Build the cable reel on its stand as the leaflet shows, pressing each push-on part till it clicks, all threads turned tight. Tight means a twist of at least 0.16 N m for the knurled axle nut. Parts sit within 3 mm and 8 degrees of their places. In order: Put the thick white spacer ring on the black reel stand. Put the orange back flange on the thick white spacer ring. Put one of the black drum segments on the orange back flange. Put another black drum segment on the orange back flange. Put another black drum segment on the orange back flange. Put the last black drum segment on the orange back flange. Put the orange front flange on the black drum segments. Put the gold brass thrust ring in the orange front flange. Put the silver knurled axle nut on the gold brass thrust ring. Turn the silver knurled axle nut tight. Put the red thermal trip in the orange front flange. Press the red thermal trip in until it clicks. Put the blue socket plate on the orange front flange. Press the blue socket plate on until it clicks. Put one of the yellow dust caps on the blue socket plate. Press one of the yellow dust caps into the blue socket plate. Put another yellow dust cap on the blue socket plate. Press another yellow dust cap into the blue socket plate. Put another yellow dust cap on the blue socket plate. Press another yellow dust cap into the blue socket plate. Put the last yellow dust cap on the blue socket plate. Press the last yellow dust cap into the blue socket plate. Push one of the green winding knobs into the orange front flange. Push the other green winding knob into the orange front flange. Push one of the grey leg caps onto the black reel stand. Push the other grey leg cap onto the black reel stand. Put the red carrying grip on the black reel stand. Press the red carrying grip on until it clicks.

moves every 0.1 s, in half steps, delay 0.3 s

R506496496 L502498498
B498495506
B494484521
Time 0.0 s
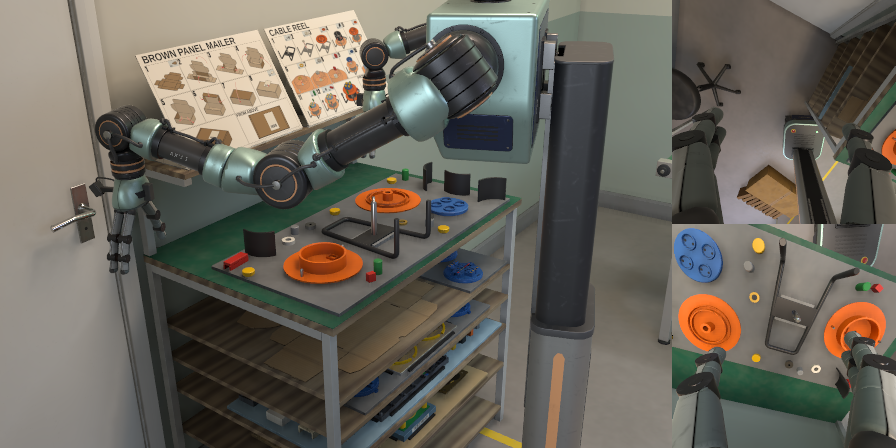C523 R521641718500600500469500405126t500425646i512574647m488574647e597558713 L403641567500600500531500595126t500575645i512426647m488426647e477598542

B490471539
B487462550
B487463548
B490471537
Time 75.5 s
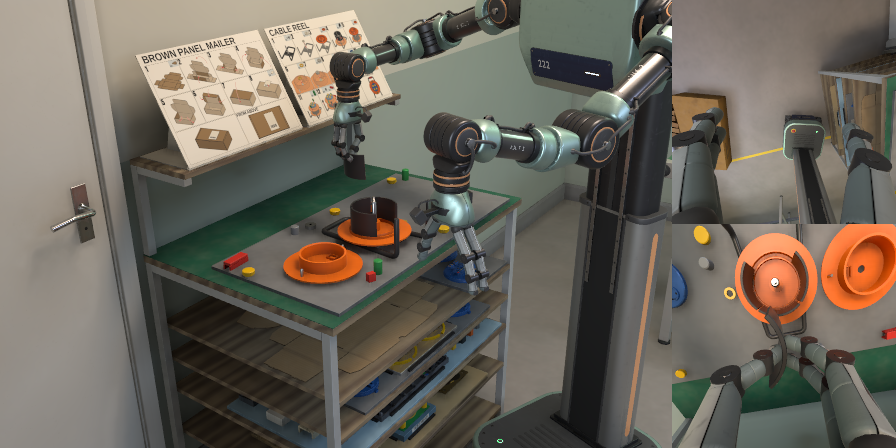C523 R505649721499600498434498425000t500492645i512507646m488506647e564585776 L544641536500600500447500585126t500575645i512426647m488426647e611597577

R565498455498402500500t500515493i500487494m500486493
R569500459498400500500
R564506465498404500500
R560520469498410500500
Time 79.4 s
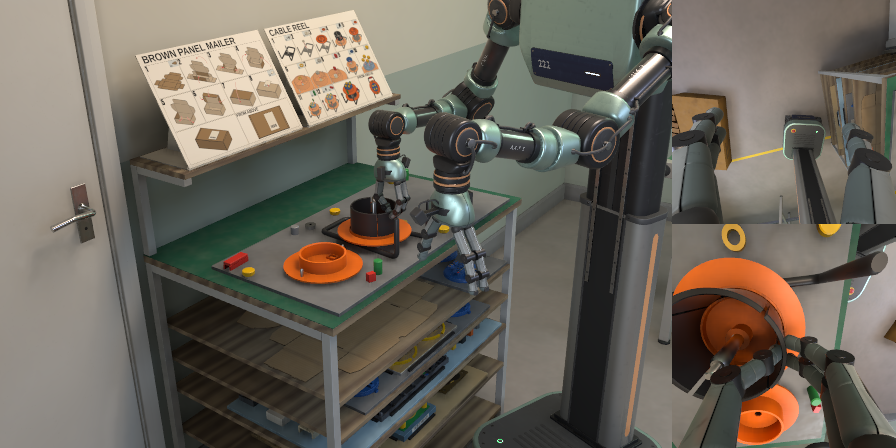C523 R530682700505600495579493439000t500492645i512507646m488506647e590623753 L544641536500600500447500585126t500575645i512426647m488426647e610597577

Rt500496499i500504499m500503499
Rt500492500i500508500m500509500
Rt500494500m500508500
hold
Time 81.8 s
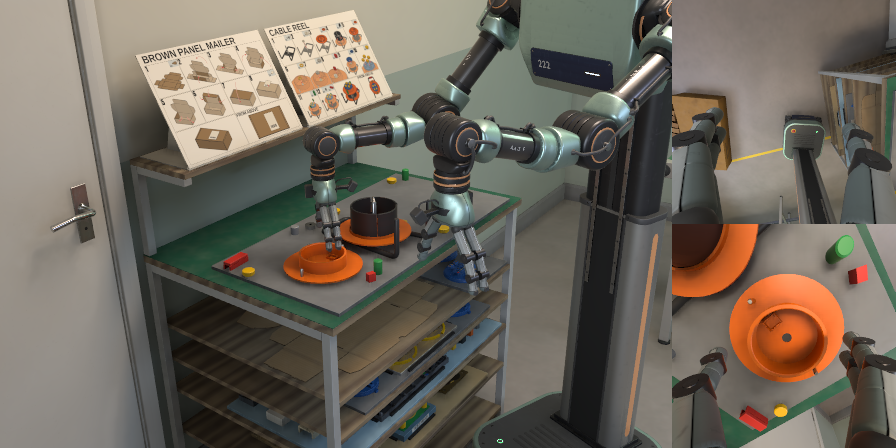C523 R486683670501600500523499403126t500426645i512573646m488572647e559619705 L544641536500600500447500585126t500575645i512426647m488426647e611598577

R504496504500500502500
R502498502
hold
hold
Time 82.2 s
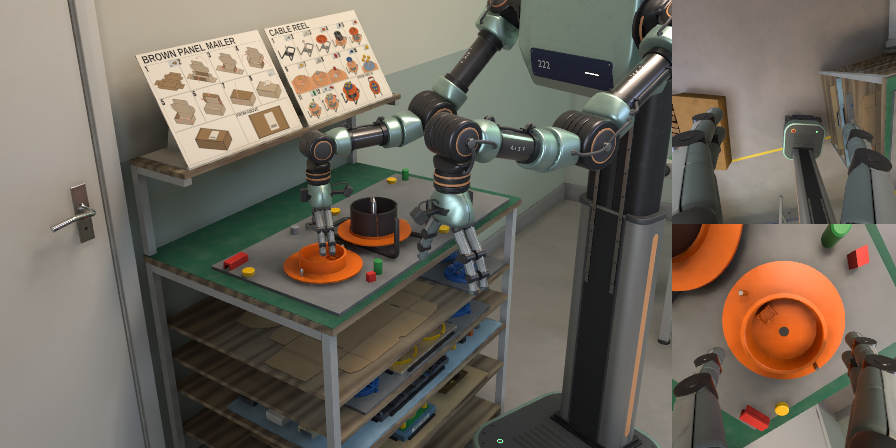C523 R484684669500600499521499402126t500425645i512574646m488574646e557617702 L544641536500600500447500585126t500575645i512426647m488426647e611598577

hold
R504524502
R504550502502500500500
R504554502
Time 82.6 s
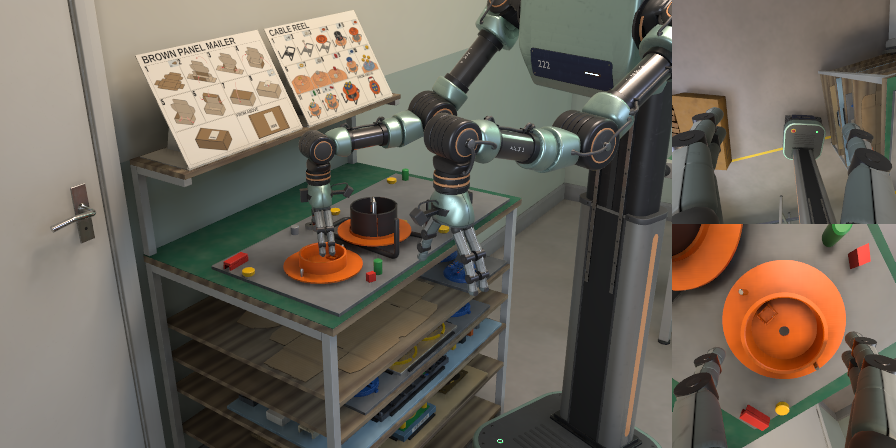C523 R484685669500600500521500402126t500425645i512574646m488574646e557617702 L544641536500600500447500585126t500575645i512426647m488426647e611598577

R502542500
R502522500
hold
hold
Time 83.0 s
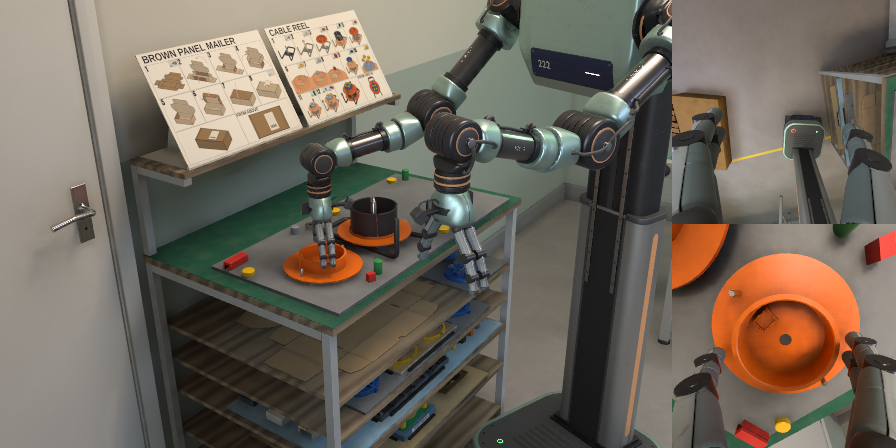C523 R484694669500600501521501402126t500425645i512574646m488574646e556616700 L544641536500600500447500585126t500575645i512426647m488426647e611598577

Rt500505500i500495500m500495500
Rt500513500i500487500m500487500
Rt500512500i500488500m500488500
Rt500510500i500490500m500490500
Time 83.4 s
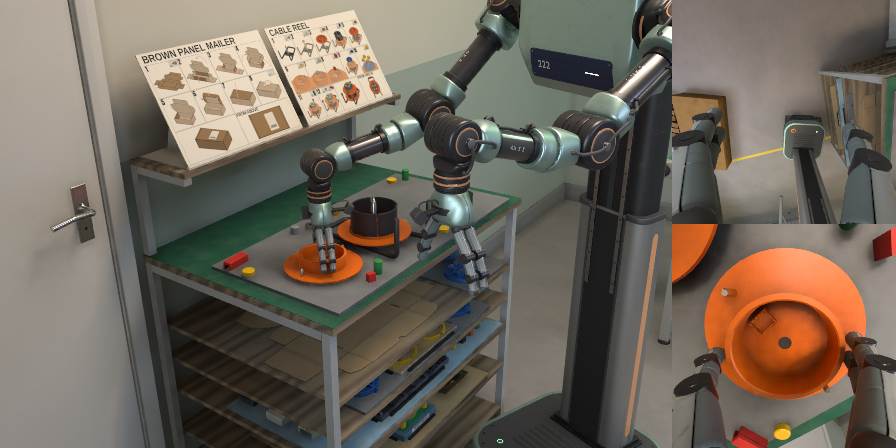C523 R484696669500600501521501402126t500425645i512574646m488574646e555615699 L544641536500600500447500585126t500575645i512426647m488426647e611598577

Rt500508504i500494503m500494503
Rt500525505i500482504m500482504
Rt500542503i500469504m500469504
Rt500543501i500467503m500467503
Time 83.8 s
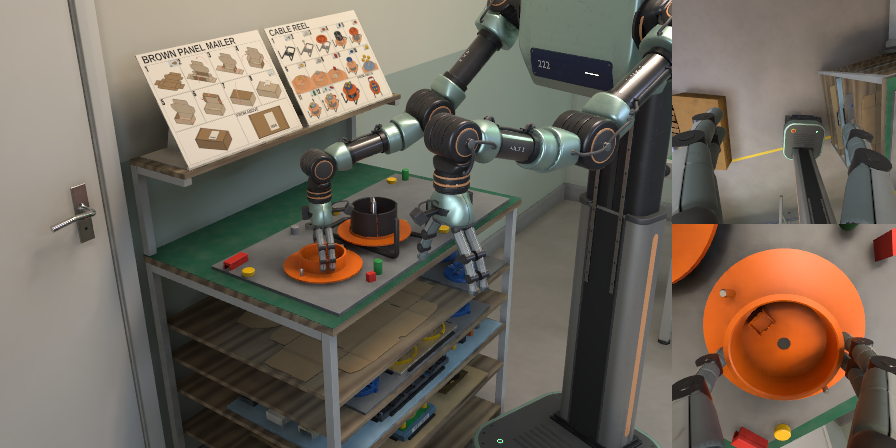C523 R484696669500600501521501402114t500433645i512564646m488564646e555615699 L544641536500600500447500585126t500575645i512426647m488426647e611598577

Rt500544498i500465501m500464501
hold
Ri500464501
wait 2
R502466500500490500500
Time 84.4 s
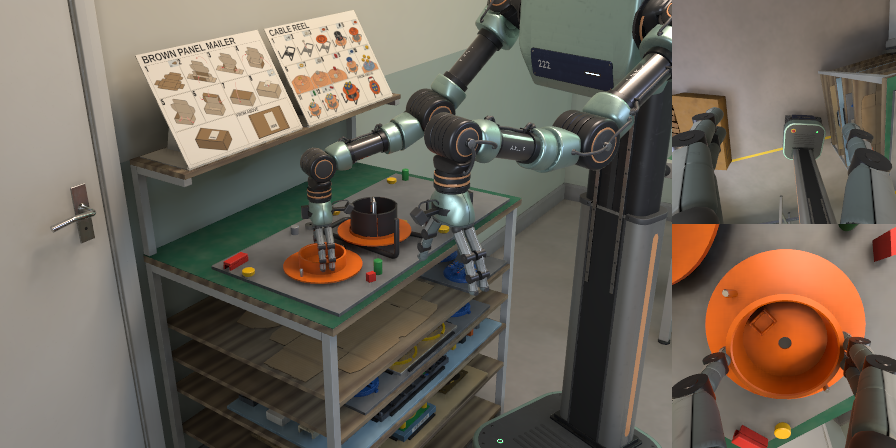C523 R484696669500600501521501402111t500436646i512564647m488564647e555615699 L544641536500600500447500585126t500575645i512426647m488426647e611598577

R502432500500478500500
R502400500500462500500
R506384504500448500500
R514380512500438500500
R524388526500432500500
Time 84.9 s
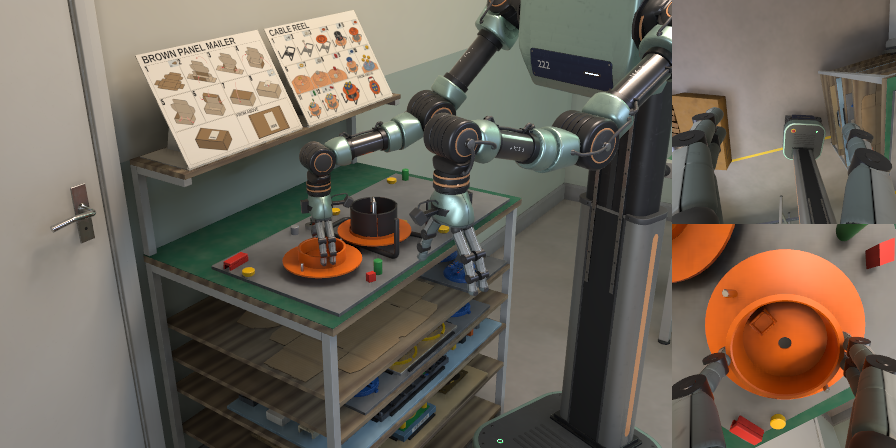C523 R484689669500600500528500404111t500436646i512564647m488564647e556617701 L544641536500600500447500585126t500575645i512426647m488426647e611598577

R543414551500428500500
R561442575500428500500
R575470589500434498500
R579488593500438498500
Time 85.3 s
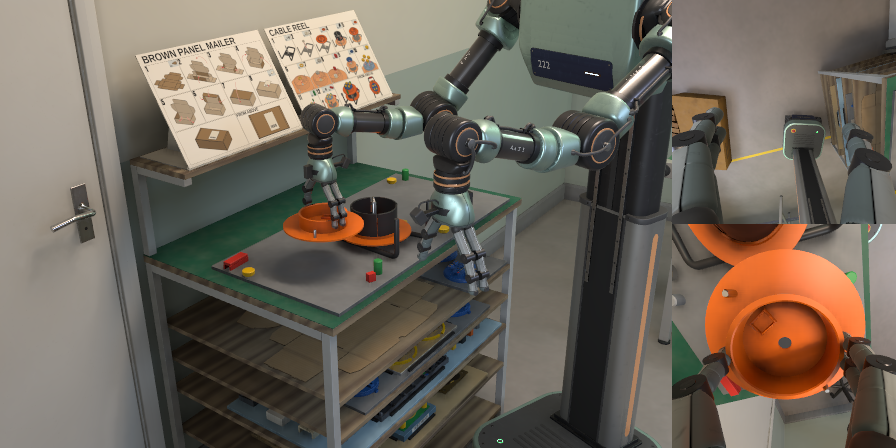C523 R487666671499600500565501424111t500436646i512564647m488564647e558619707 L544641536500600500447500585126t500575645i512426647m488426647e611598577

R577496593502442500500
R577498593502444500500
R573498587500446500500
R569500579500450498500
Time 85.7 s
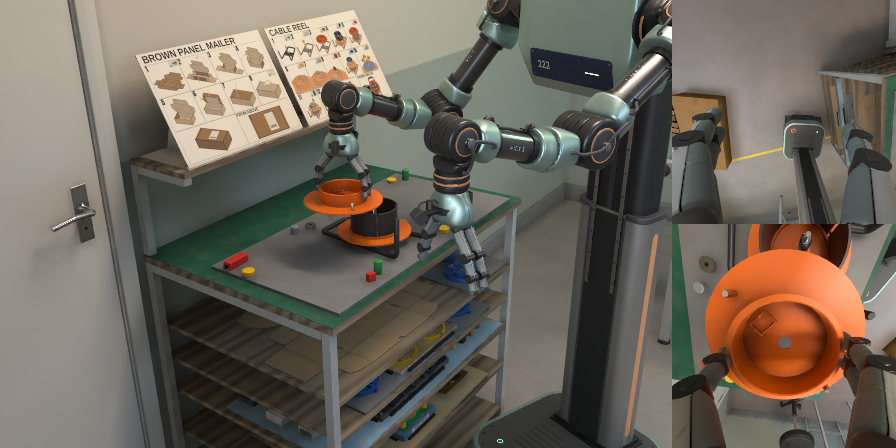C523 R500659688499600500593501464111t500436646i512564647m488564647e566623729 L544641536500600500447500585126t500575645i512426647m488426647e611598577

R549512555500462498500
R528526528500472498500
R510522508
R504508500500496500500
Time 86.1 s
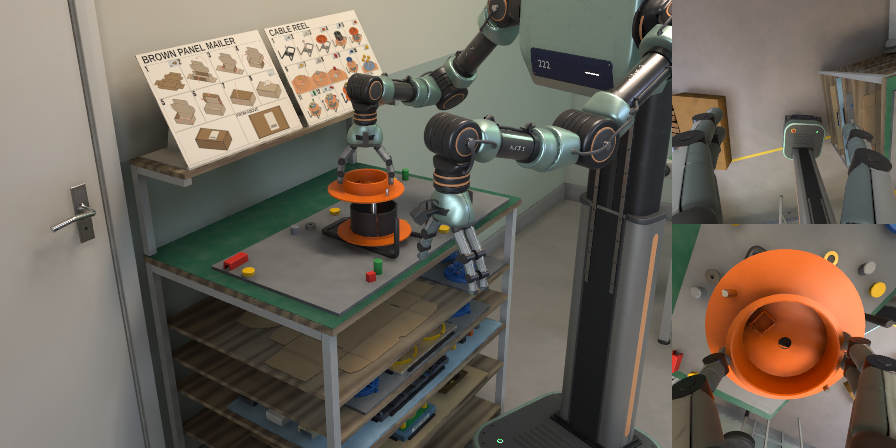C523 R515659706499600500600501503111t500436646i512564647m488564647e573612760 L544641536500600500447500585126t500575645i512426647m488426647e611597577

R502498498
hold
hold
hold
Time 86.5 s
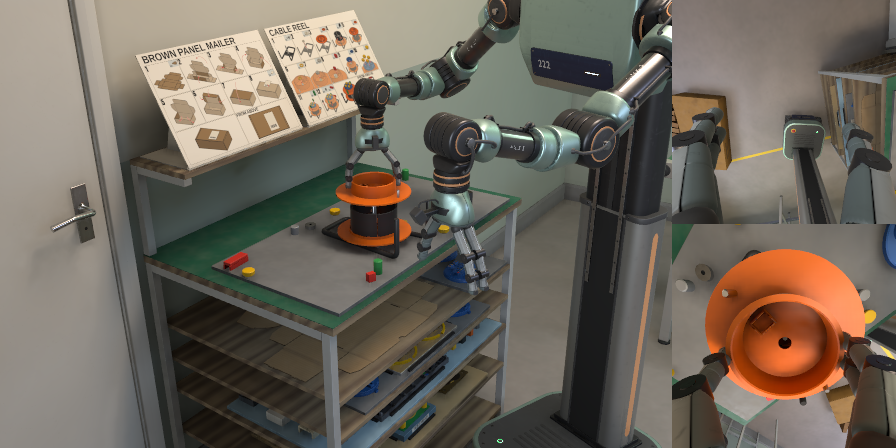C523 R518663710499600500599501516111t500436646i512564647m488564647e576608766 L544641536500600500447500585126t500575645i512426647m488426647e610597577

hold
hold
R504508500
R504518502
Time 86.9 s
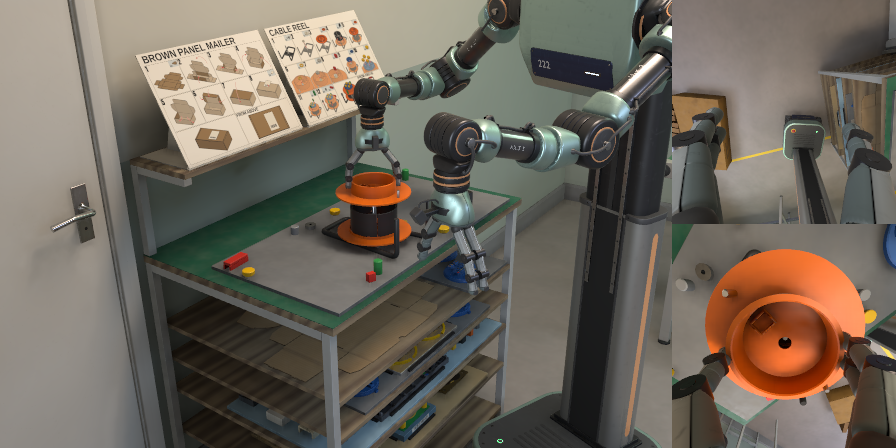C523 R518663710499600500599501516111t500436646i512564647m488564647e576608766 L544641536500600500447500585126t500575645i512426647m488426647e611597577

R504520502
R504518502
R504518500
R504518500
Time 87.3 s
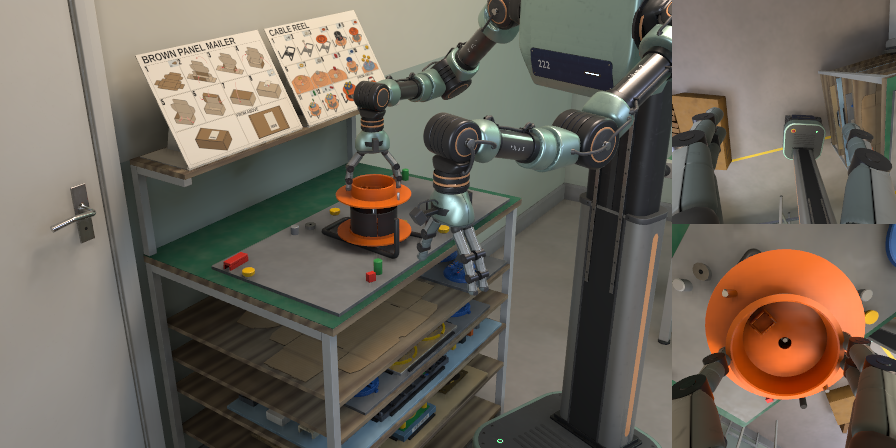C523 R518666710499600500599501516111t500436646i512564647m488564647e577609765 L544641536500600500447500585126t500575645i512426647m488426647e610597577

R502516498
R504516498
R504510500
hold
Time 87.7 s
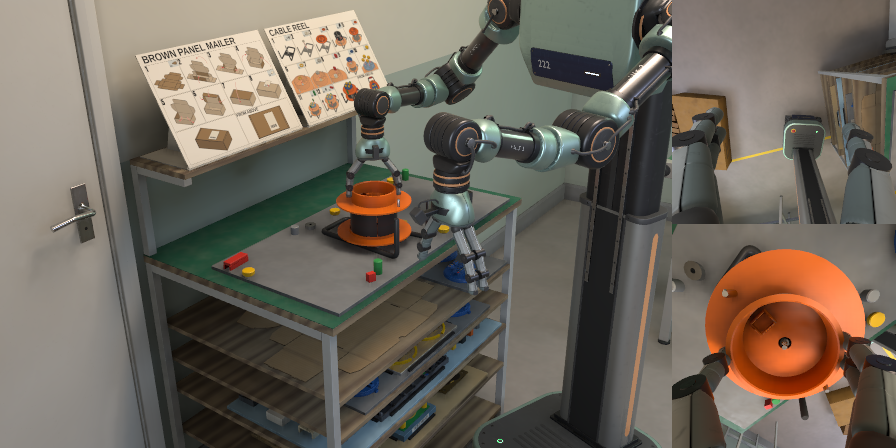C523 R519670710499600500599501516111t500436646i512564647m488564647e579612763 L544641536500600500447500585126t500575645i512426647m488426647e610597577

hold
hold
R502500500t500522502i500482502m500482502
Rt500501500i500500501m500500501
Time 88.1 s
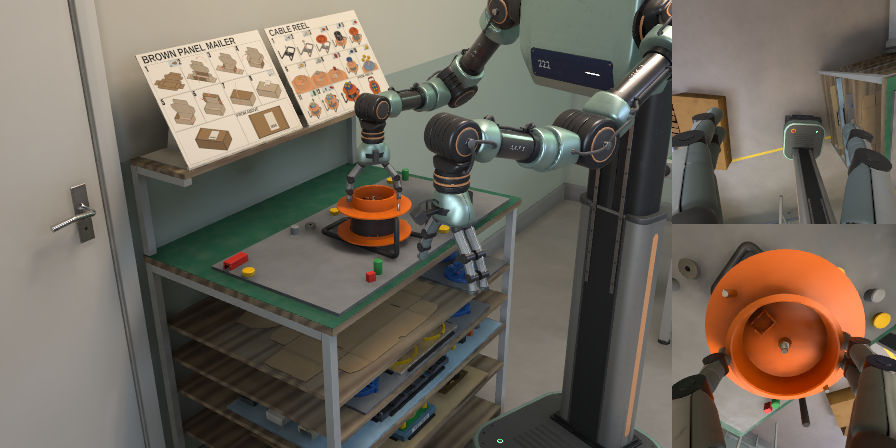C523 R519673710499600500599501516111t500436646i512564647m488564647e580614762 L544641536500600500447500585126t500575645i512426647m488426647e610597577

Rt500499500i500501500m500501500
Rt500498500i500502500m500502500
Rt500497500i500503500m500503500
Rt500492500i500506500m500506500
hold
Rt500496500
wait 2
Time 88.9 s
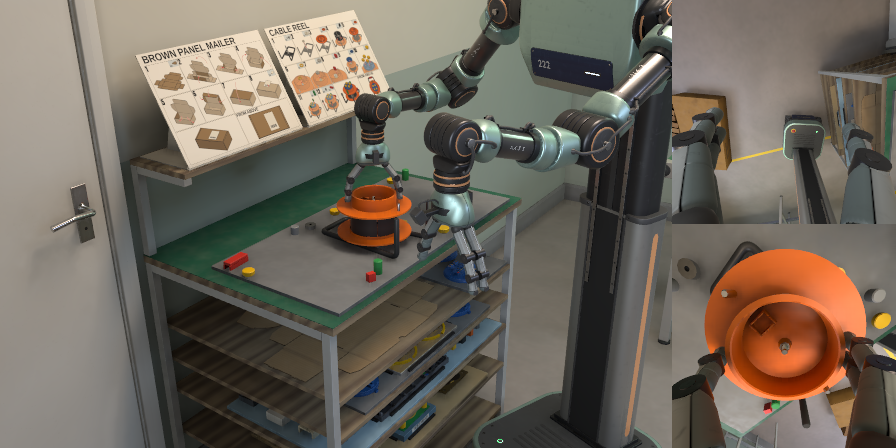C523 R519673710499600500599501516123t500430646i512570647m488570647e580614762 L544641536500600500447500585126t500575645i512426647m488426647e610597577

R502486500
R502466500
R502450502
R504444502
R504454500
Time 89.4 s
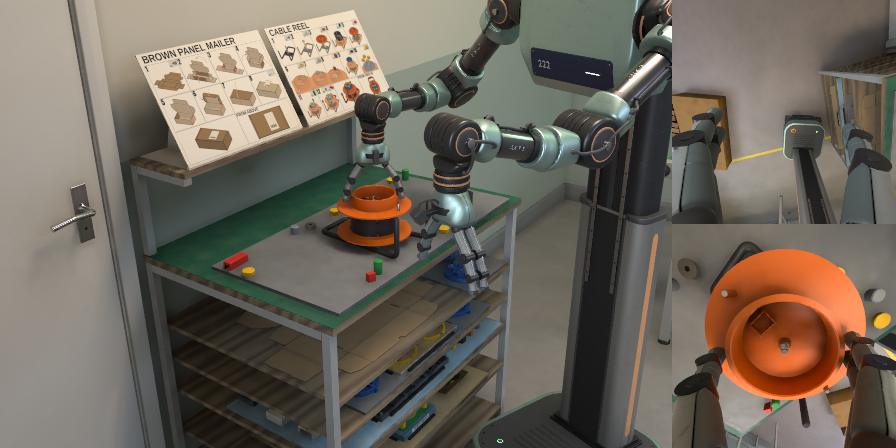C523 R519672710499600500599501516126t500426646i512573647m488573647e580614762 L544641536500600500447500585126t500575645i512426647m488426647e610597577

hold
hold
R502498500
hold
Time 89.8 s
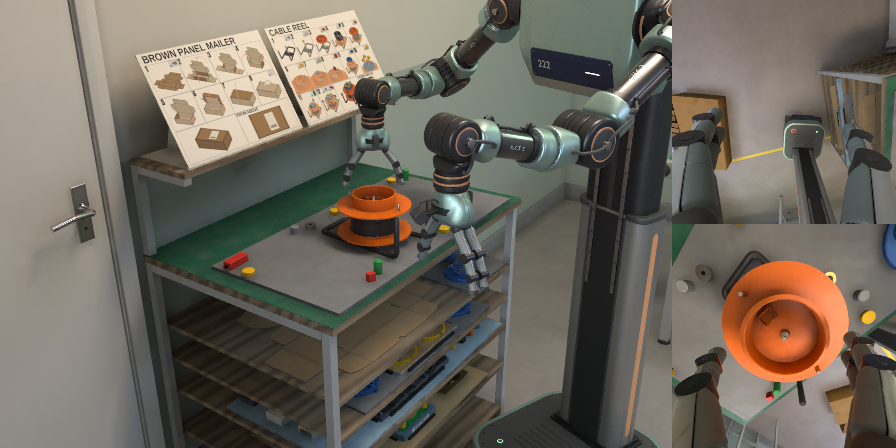C523 R519663710499600500599501516126t500426646i512573647m488573647e575607767 L544641536500600500447500585126t500575645i512426647m488426647e610597577

hold
hold
Ri500501500m500501500
Rt500499500
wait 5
R500504524504536494500t500509500i500492500m500491500
R497510548506574488500t500512500i500488500m500488500
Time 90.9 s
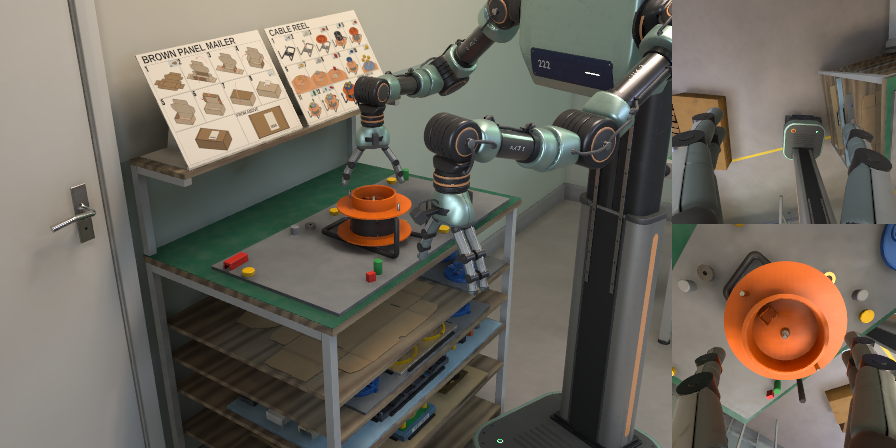C523 R518662710499600500599501516126t500425645i512574647m488574647e575607767 L544641536500600500447500585126t500575645i512426647m488426647e610597577

R503514562508594486500t500511499i500490499m500490499
R515514564508590486500t500508499i500490499m500490499
R543520571514554490500t500507500i500490500m500489500
R569526575522510494500t500506500i500488500m500488500
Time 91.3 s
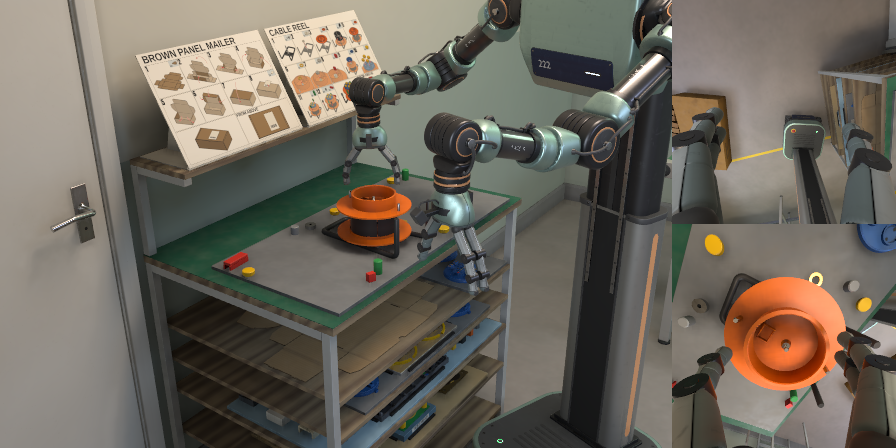C523 R518664716505600502598495482113t500434646i512564647m488564647e574604769 L544641536500600500447500585126t500575645i512426647m488426647e610597577

R589538569526488496500t500506500i500488500m500488500
R591548555524488500500t500507500i500489497m500488496
R566560531502514508500t500507500i500488492m500488491
R540568513480542518500t500508500i500487486m500487485
